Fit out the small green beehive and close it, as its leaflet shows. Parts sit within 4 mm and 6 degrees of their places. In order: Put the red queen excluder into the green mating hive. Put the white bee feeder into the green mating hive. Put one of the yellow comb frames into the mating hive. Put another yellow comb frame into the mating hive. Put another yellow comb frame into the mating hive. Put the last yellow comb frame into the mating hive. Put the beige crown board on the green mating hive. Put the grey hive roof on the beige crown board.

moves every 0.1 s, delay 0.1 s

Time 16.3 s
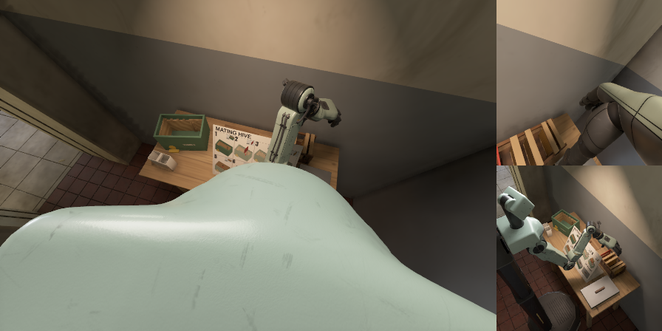C566 R566637359508599514596488525115t519487648i527625649m505626650r484626645e517653289

hold
R500497500
R500491500e500491500
R500483500e500482499
R500476500e500477501
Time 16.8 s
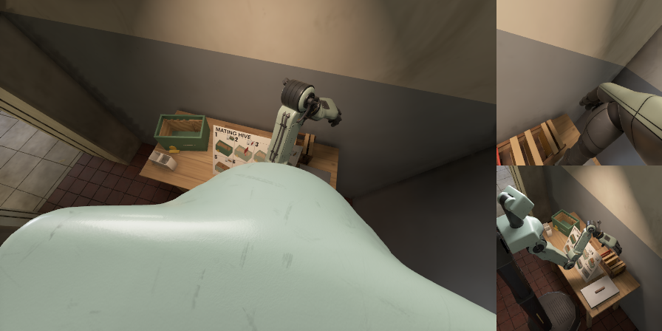C566 R566637359508599514596488525115t519487648i527625649m505626650r484626645e517653290

R500473499e501477504
R500476500e501478503
R500480501e500480500
R500482500e499481498
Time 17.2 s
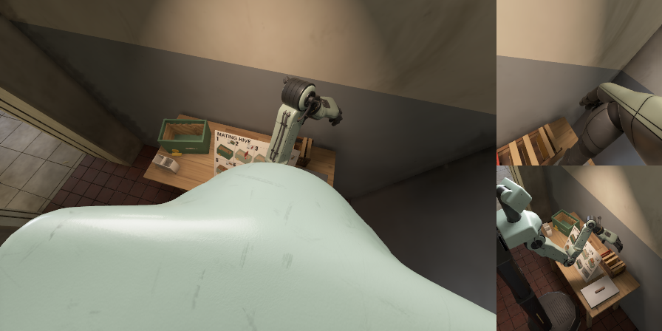C566 R566636359508599514596488525115t519487648i527625649m505626650r484626645e517652291

R500485500e498482495
Re498489495
hold
hold
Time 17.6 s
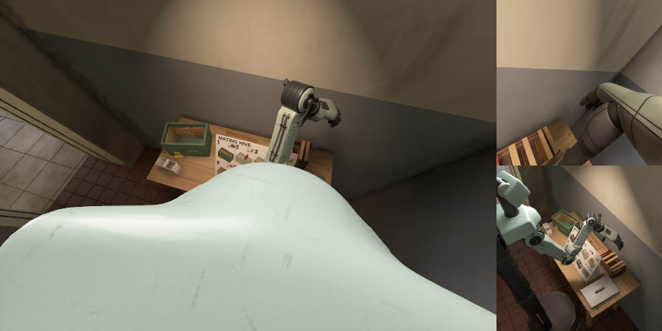C566 R566638359508599514596488525115t519487648i527625649m505626650r484626645e517653289

R500499500
hold
hold
Rr500499500
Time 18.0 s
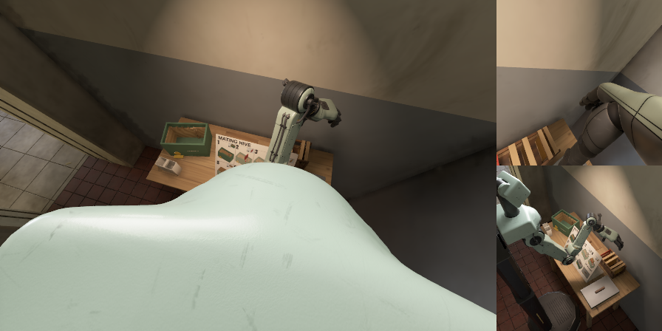C566 R566637359508599514596488525115t519487648i527625649m505626650r484626645e517653289

Ri501500500m501500500r500479501
Ri503500500m502500500r500444487
Rm503500500r502427452
Rr503450440
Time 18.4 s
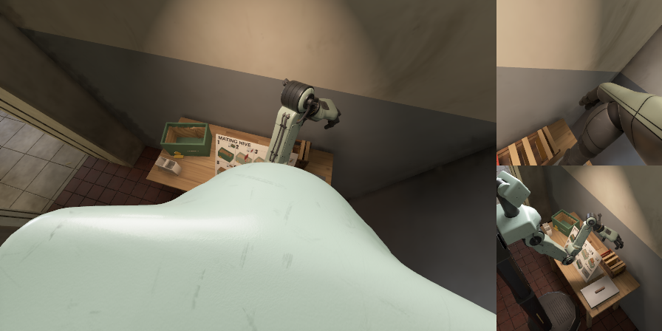C566 R566637359508599514596488525115t519487648i530625649m507626650r484567629e517653289

Rr502481455
hold
Rr501499492
Rt500501500i500496501m500499500r500500495
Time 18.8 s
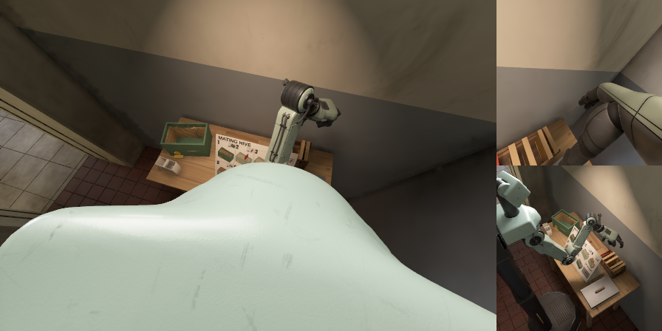C566 R566637359508599514596488525115t519487647i530625649m508626650r486548583e517653289

R499501500499496500500t500504501i500493501m500495500
R499503500498491499500t500508501i500490501m500492500
R498505500497486499500t500510501i501490500m500490500
R497506500496482499500t500511500i501490499m500489500
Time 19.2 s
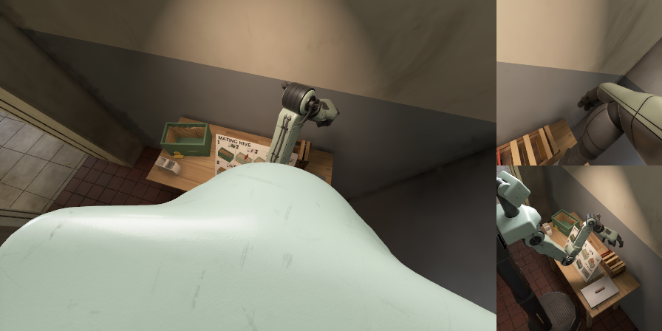C566 R566639359508599512592488537101t520495649i530614650m508618650r486548580e517654287

R496508501495478498500t500510500i500490500m500489500
R496509501495474497500t500510500i500490500m500489500
R496510500495473496500t500510500i500490500m500489500
R496510500495473496500t500511500i500489500m500489500
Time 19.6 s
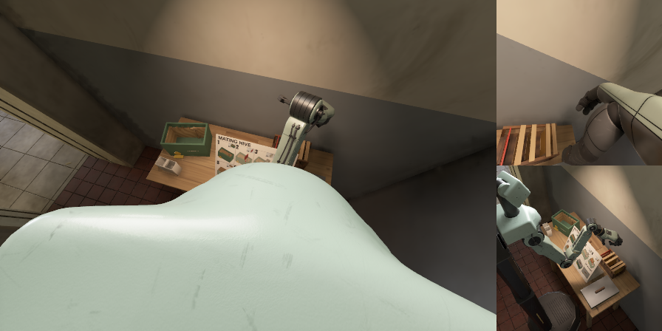C566 R564643359509599507571489569074t520508649i531600650m508603650r486548580e518656282

R495510500496472495500t500510500i500489500m500489500
R494510500497472495500t500510500i500489500m500490500
R494509500497473495500t500510500i500489500m500490500
R495510500497473494500t500509500i500489500m500489500
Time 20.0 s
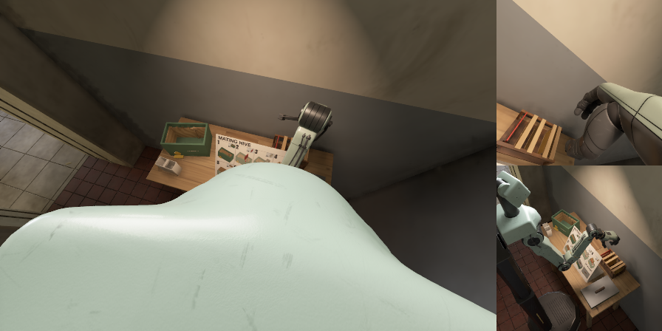C566 R562647359514599505535490593048t520521649i531586650m508590650r486548580e519657277

R495511500498472494500t500510500i500489500m500489500
R495510499499472494500t500510500i500494500m500489500
R495510499500473494500t500511500i500495500m500495500
R495510499500473494500t500504500m500495500
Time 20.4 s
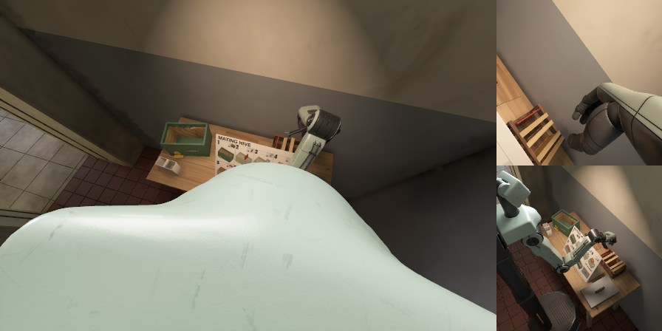C566 R560652359521597511492491599024t520533649i531576650m508577650r486548580e520658273

R495511498501473494500t500504500
R496511498502473494500t500502499i500498499m500497499
R496510498502472494500t500501500i500500499m500499500
R496510499502472494500t500502500i500501500
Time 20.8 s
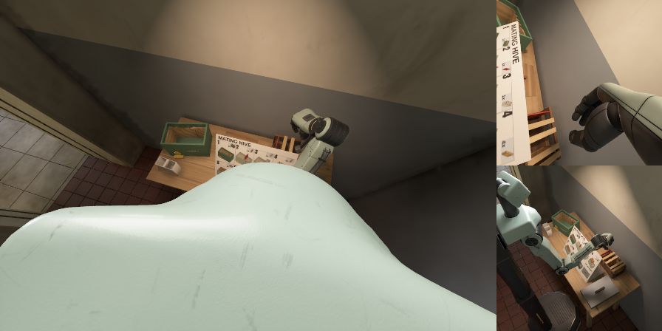C566 R558656359524594523451492587018t520537648i531573649m508574650r486548580e522659271

R497510499503474495500m500501500
R497509499503477496500
R497507499503481497500
R498506499503485497500
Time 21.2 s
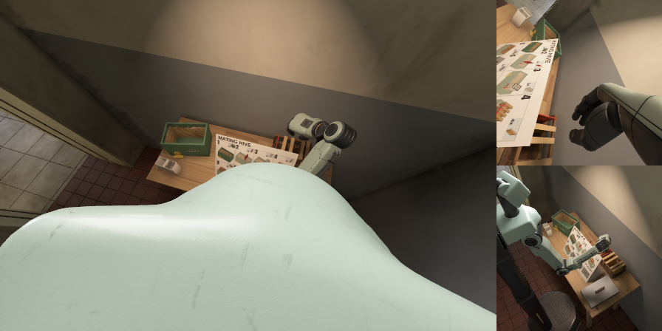C566 R556660359521591535423493563018t520538649i531575650m508575650r486548580e524658271

R498506499501491498500
R497506500500496500500
R497505500
R499504500
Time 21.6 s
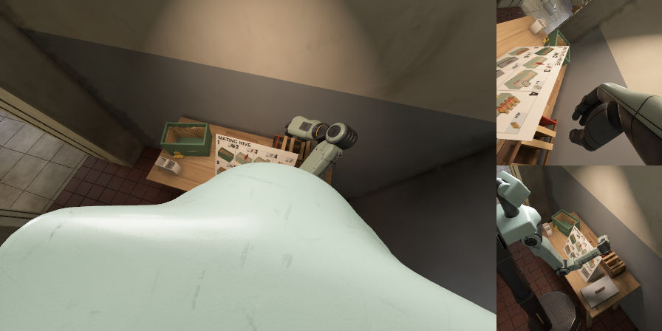C566 R555662359518590539417493556018t520538649i531575650m508575650r486548580e524658271

R499502500
hold
hold
R498505507498499501500
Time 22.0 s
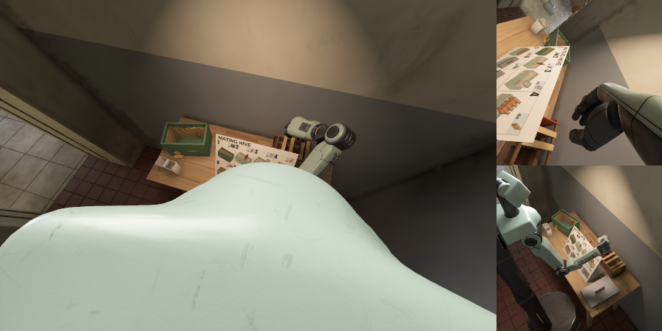C566 R554663359518590538418493556018t520538649i531575650m508575650r486548580e524658271

R495511515497496502500
R491519522495493504500
R490525527492492505500
R489531527491491505500
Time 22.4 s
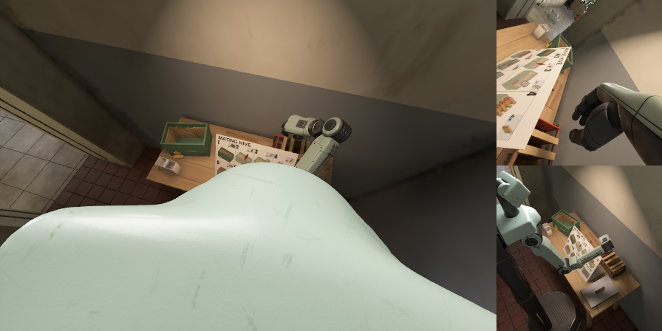C566 R551671368510594532413493549018t520538649i531575650m508575650r486548580e527656278

R489534526491490505500
R490534523491490505500
R491533519491491504500
R493532515492492503500
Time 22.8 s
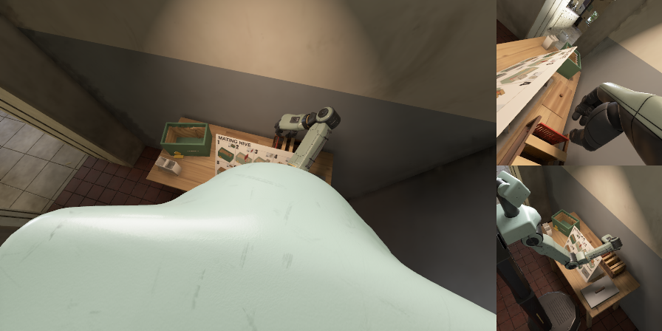C566 R546687377499598518407493537018t520538649i531575650m508575650r486548580e531650290

R495529512493493502500
R496526508494494502500
R499520504497496501500
R500513501
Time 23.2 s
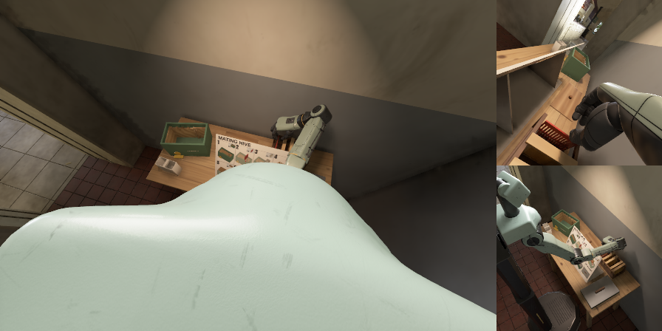C566 R544698381495600508404493529018t520538649i531575650m508575650r486548580e534644298

R500507499
R499504499
R500502500
hold
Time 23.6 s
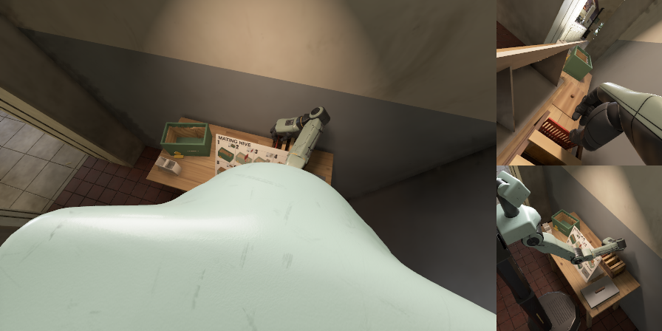C566 R544701381495599509404493529018t520538649i531575650m508575650r486548580e533644298

R500501500
hold
hold
hold
R499505500
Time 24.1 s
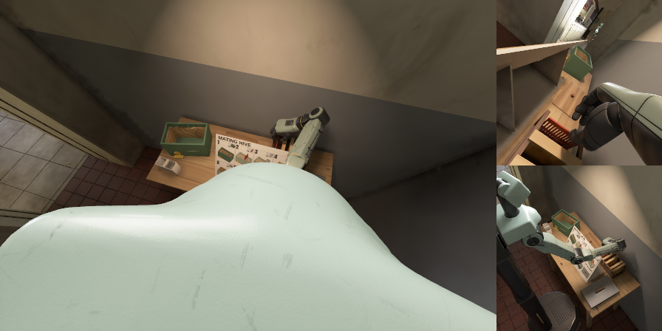C566 R544701381495599509404493529018t520538649i531575650m508575650r486548580e533644298

R499512500
R498514500
R498513501
R498511500499500500500
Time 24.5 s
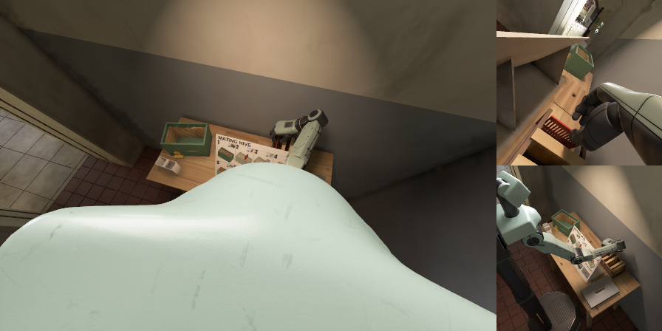C566 R543706381495599509404493529018t520538649i531575650m508575650r486548580e533644298

R499510500
R499511500
R500512500t499502500i500498500m500499500
R500512500t499505500i500495500m500496500
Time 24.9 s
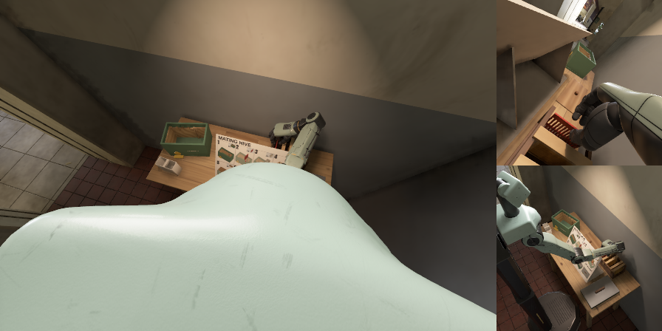C566 R543711381495600508404493529018t520538649i531575650m508575650r486548580e533644299

R500510500i500495500
R500506500t500505500i500495500m500495500
Rt500505500i500495500m500495500
Rt500505500i500494500m500495500
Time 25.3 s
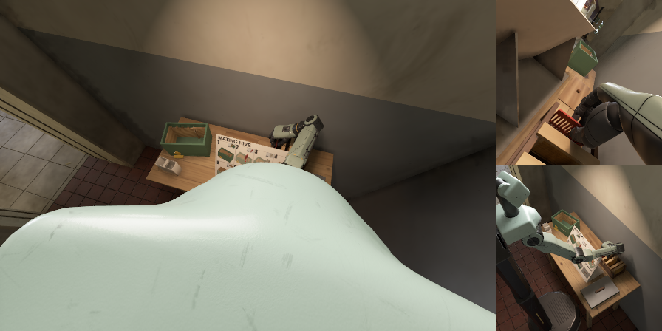C566 R543715381495600508404493529007t519544649i531569650m508570650r486548580e534643300

Rt500505500i500494500m500495500
Rt500500499i500498500m500495500
Rt500504499i499498499m500499500
Rt501509497i499496498m500499498r500501498
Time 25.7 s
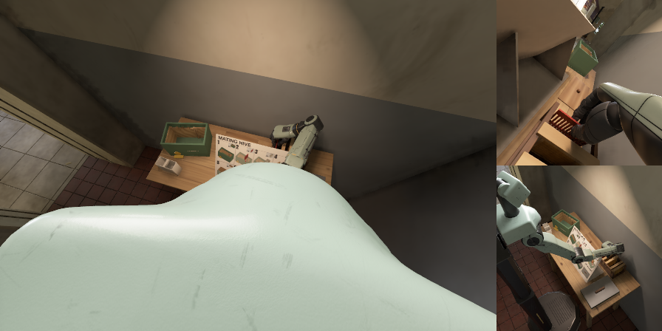C566 R543714381495600508404493529001t519545649i531565651m508565650r486548580e534643300

Rt502514496i499495498m499497498r500500496
R500499500m499496498
R500493500t501510497r500500496
R500485500t501508497m500497498r500500497
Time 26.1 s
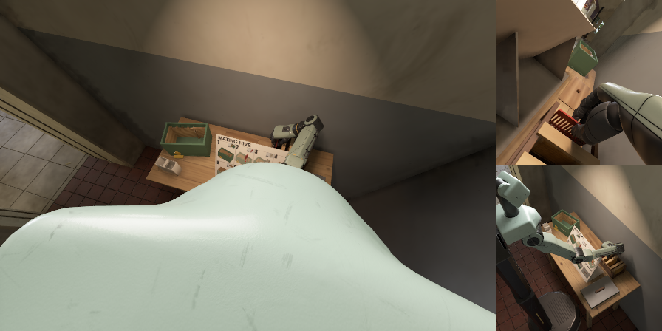C566 R543714381495600508404493529000t519547649i531565650m508566650r486548576e534643299

R500476500i499496498r500500497
R500469500r500501497
R500462500t501507498i499496499r500501497
R500458500m500497499r500501497
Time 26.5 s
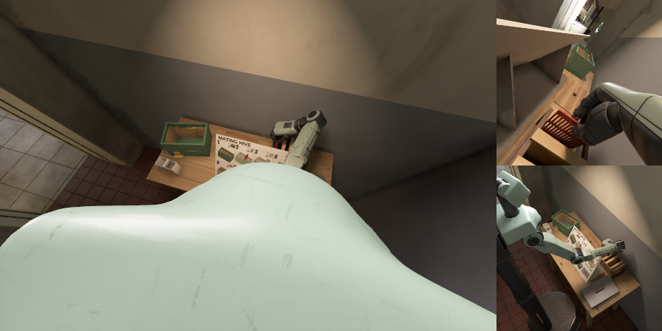C566 R543702381495600508404493529000t519547648i531565650m508566649r486549572e533645298

R499462500r500501497
R498470501
R491477504500499500500i499497499r500501499
R482481508
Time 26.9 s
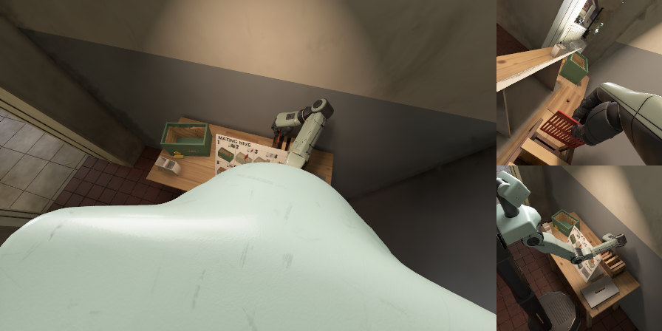C566 R542687381495600509404493529000t519546649i531565650m508566650r486550569e532644299

R470485511499498501500
R460487513
R454488514499498500500
R451489514499498500500
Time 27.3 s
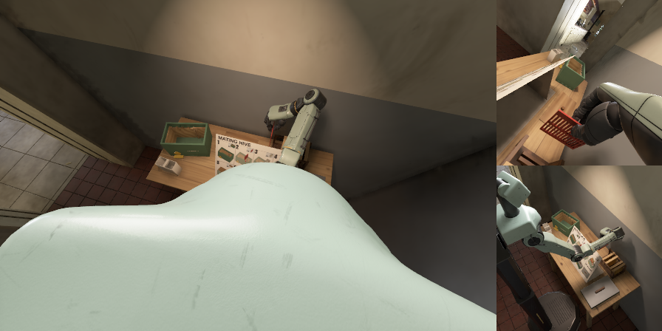C566 R528680386495600508404493526000t519546649i531565650m508566650r486551569e526644303

R450490514499498501500
R451491513
R450491511500498501500
R450491510t501507498
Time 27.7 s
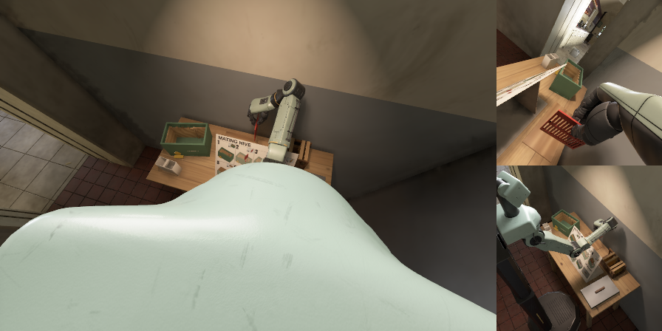C566 R506676392495600506403494524000t519546649i531565650m508566650r486551569e517643307

R450491510500498501500
R449491508499498501500
R449491507499498500500
R449491506500497500500
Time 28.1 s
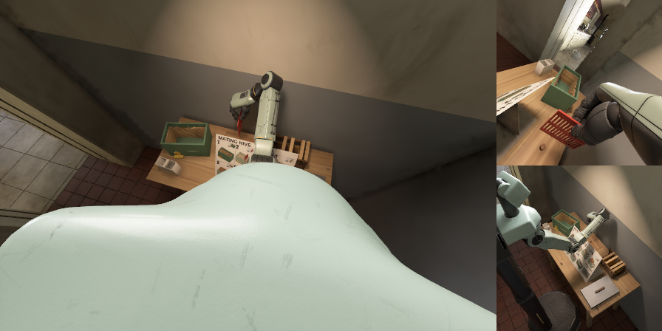C566 R483672396494600504402494521000t519546649i531565650m508566650r486551569e508641311

R449491505500497501500
R449491504500498501500
R449491503499498501500
R449491501499497501500
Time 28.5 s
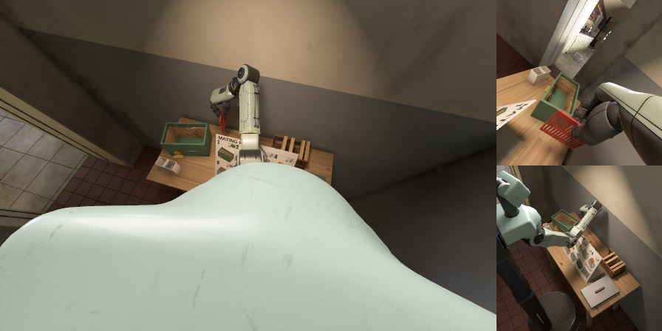C566 R460668398494600503402494517000t519546649i531565650m508566650r486551569e498638315

R448493500499497501500
R448494499500497501500
R449496497500496501500
R450499495499496501500
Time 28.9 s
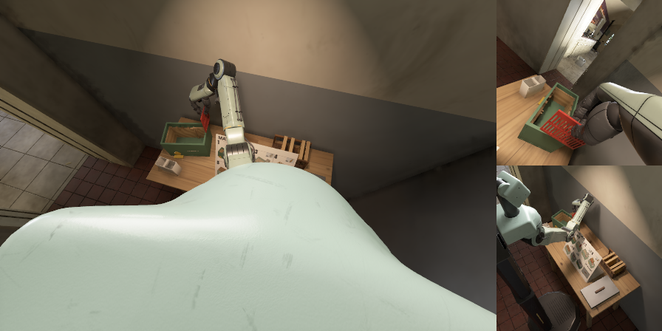C566 R437665398494600501401494512000t519546649i531565650m508566650r486551569e487633318

R455507494499496501500
R463513494499496500500
R476517495499497500500
R487518498
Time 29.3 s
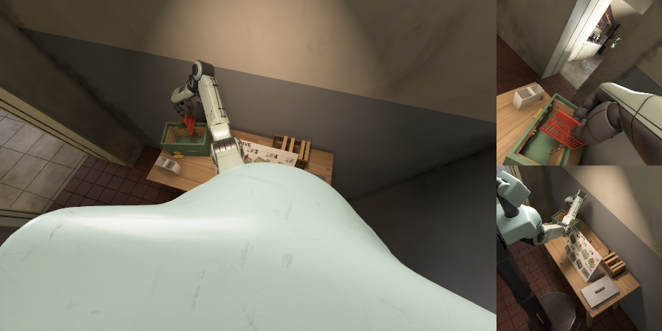C566 R419669395494600498400494506000t519546649i531565650m508566650r486551569e479629320

R495516500500499501500
R500511500
R501506500
R501504499
